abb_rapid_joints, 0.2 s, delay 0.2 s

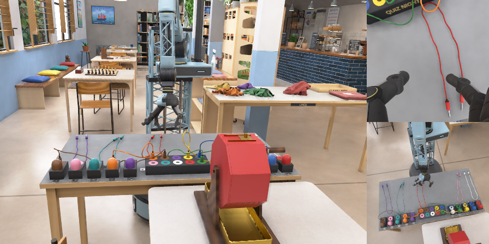R joints 25 43 5 132 1 -11 97, 561 -176 118, 28 -6 -96, -49 -87 -9, 75, tips 0 -50 176, 30 125 157, 0 48 178, -30 125 157. Torso joints 640. Base. Camera 1984 -549 614, -91 29 -31, 30 95 4
MoveAbsJ [24.7,42.6,4.5,132.4,0.9,-11.1,97.2], vmax, fine, tool0;
g_MoveTo 74.6;
Set_thumb [0.0,-50.1,175.7];
Set_index [30.3,124.7,157.0];
Set_middle [0.0,47.8,177.9];
Set_ring [-30.3,124.8,156.8];
Set_torso [640.1];
Set_base [0.0,0.0,0.0];

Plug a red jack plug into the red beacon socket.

MoveAbsJ [27.4,43.9,0.3,128.2,-1.1,6.5,92.2], vmax, fine, tool0;
g_MoveTo 74.3;
Set_thumb [0.0,-49.9,175.3];
Set_index [30.3,123.9,157.6];
Set_middle [0.0,48.2,177.8];
Set_ring [-30.3,125.5,156.0];
Set_torso [641.0];
